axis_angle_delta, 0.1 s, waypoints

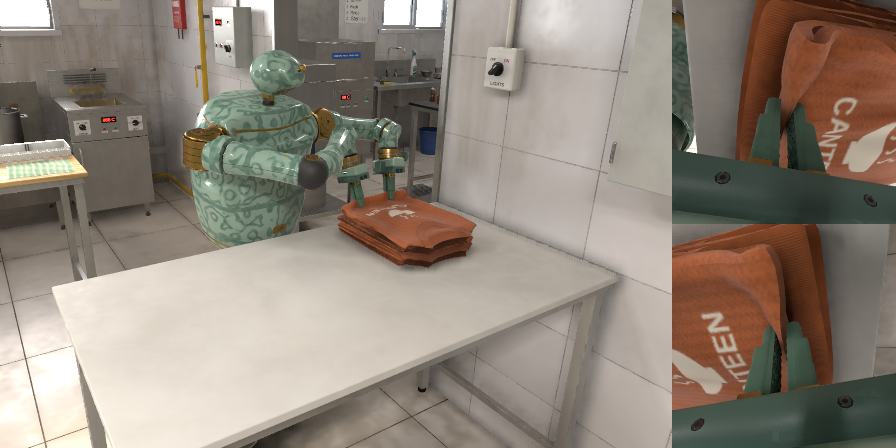R 352 164 90, 32 4 -95, -91 29 -29, 7. L 387 281 92, 24 -22 -95, 91 -30 30, 8. Base. Camera 1315 -1181 652, -58 73 -36, 78 62 2

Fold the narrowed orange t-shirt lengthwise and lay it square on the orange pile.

right position: -0.1 0.0 -0.1; rotation: 0.34 -0.25 -0.91 0.6; gripper: 0.7
left position: -0.2 0.1 -0.1; rotation: 0.90 -0.45 -0.01 0.1; gripper: 0.7
base: 0.0 0.0 0.0
